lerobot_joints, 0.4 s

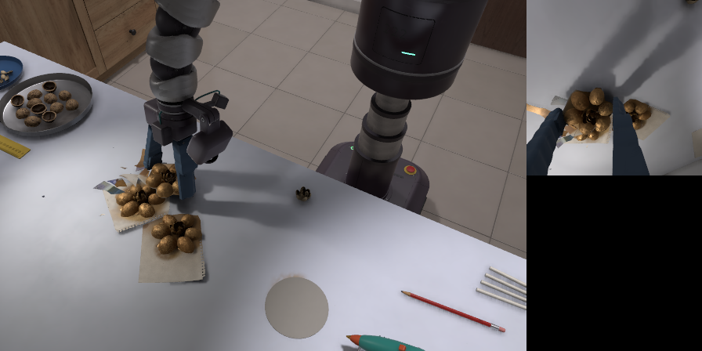R joints 12 28 9 10 11 16 -24, 689 -242 37, 20 9 -98, 22 97 13, 101. Torso joints 271. Camera 1077 161 718, -56 -32 -76, -50 87 0
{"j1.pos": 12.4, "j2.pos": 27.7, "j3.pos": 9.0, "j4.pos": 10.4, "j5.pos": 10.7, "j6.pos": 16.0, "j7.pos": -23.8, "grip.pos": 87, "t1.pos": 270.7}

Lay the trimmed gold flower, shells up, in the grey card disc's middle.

{"j1.pos": 8.8, "j2.pos": 25.9, "j3.pos": 6.9, "j4.pos": 12.0, "j5.pos": 8.4, "j6.pos": 15.3, "j7.pos": -14.7, "grip.pos": 82, "t1.pos": 270.7}
